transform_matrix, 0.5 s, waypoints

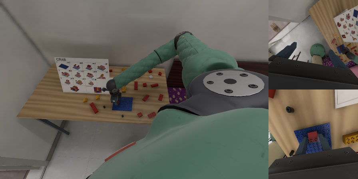R 551 -220 754, 0 0 -100, 73 -68 0, 40. L 733 324 1315, 0 0 -100, 0 -100 0, 110. Head -39 54. Camera 120 -45 1551, 44 -37 -82, -63 -78 1
right matrix: 0.678 0.735 0.000 0.551 0.735 -0.678 -0.002 -0.220 -0.002 0.001 -1.000 0.754; gripper: 0.040
left matrix: 1.000 0.000 -0.002 0.733 0.000 -1.000 0.001 0.324 -0.002 -0.001 -1.000 1.315; gripper: 0.110
head: -0.683 0.949

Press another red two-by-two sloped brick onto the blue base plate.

right matrix: 0.888 0.460 0.001 0.484 0.460 -0.888 -0.002 -0.246 0.000 0.002 -1.000 0.800
left matrix: 1.000 0.000 -0.002 0.733 0.000 -1.000 0.002 0.324 -0.002 -0.002 -1.000 1.315
head: -0.681 0.949
